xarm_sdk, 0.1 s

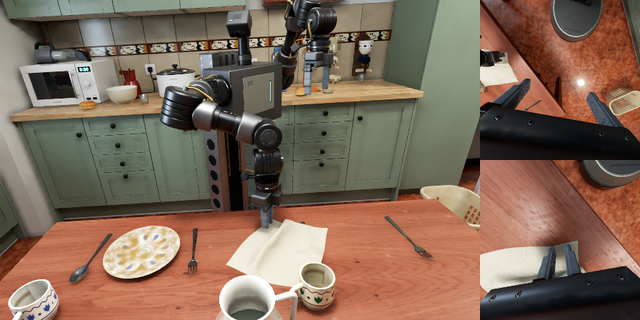R 492 -411 13, 0 0 -100, -21 98 0, 18. L 452 -72 365, 0 0 -100, 0 100 0, 110. Camera 922 -953 535, -64 65 -41, 73 68 -5
right.set_servo_cartesian([492.4, -410.7, 13.2, -179.8, 0.1, -168.0])
right.set_gripper_position(141)
left.set_servo_cartesian([452.0, -72.1, 364.5, -180.0, 0.0, 180.0])
left.set_gripper_position(850)

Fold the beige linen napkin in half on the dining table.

right.set_servo_cartesian([466.3, -429.8, 12.0, -179.8, 0.1, -159.0])
left.set_servo_cartesian([451.3, -73.0, 364.5, -180.0, 0.0, 179.9])
